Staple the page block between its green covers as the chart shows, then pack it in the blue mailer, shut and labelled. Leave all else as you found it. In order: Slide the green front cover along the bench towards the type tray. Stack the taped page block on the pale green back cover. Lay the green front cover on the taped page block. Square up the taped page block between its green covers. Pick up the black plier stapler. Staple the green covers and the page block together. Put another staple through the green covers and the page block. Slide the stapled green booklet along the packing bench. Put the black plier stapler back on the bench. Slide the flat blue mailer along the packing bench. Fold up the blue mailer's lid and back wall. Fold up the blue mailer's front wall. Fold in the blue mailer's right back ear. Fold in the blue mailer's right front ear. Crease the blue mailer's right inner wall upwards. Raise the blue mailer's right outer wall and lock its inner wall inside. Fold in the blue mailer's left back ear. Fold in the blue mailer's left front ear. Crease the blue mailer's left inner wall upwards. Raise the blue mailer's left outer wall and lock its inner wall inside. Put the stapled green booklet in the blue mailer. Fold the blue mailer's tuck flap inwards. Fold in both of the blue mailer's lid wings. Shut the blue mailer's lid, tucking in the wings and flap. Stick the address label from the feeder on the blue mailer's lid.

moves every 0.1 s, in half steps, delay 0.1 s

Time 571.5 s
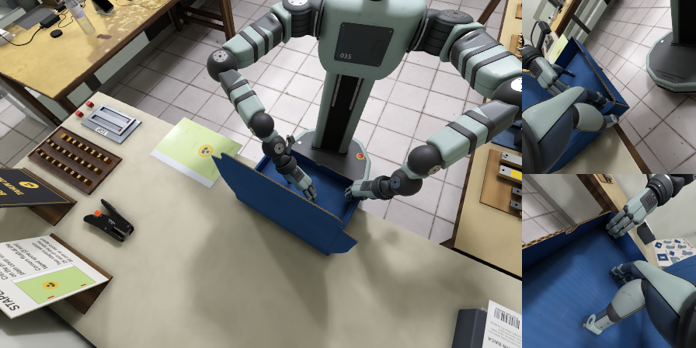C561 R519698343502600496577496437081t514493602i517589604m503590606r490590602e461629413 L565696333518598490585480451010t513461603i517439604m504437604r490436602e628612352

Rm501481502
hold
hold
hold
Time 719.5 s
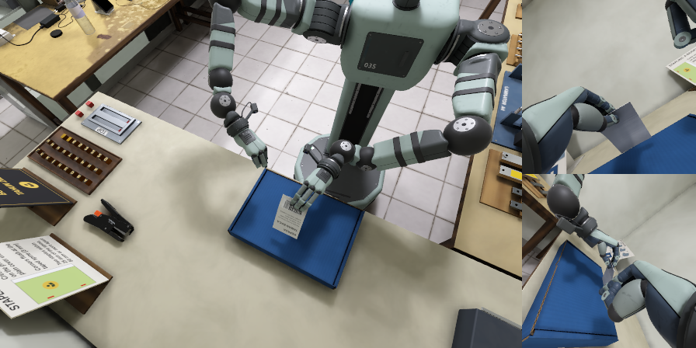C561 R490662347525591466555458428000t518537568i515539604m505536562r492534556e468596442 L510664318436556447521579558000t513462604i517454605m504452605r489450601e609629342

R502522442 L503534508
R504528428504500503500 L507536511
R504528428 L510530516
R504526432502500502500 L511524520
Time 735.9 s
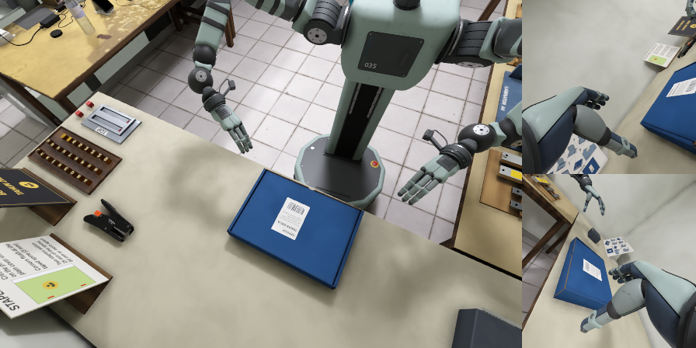C561 R473658367522593470555463426081t512489603i517588605m503589605r490590602e470591456 L578652318447574460559567545081t512510603i518410604m503410606r489410602e648577353

done
